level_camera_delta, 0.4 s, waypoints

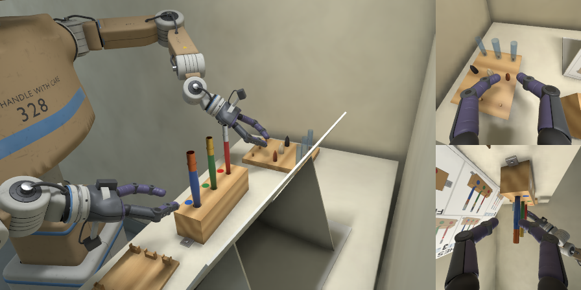R -129 372 496, 75 41 53, -58 0 82, 36, tips 0 -26 146, 0 26 147. L 97 422 816, 78 59 -21, -26 0 -97, 28, tips 0 23 146, 0 -22 147. Base. Camera 509, -3 47 88, 100 7 0

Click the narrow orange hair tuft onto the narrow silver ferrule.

R500500500t500500500i500500500 L512518500499496498501t500499500i500500500 B500500500
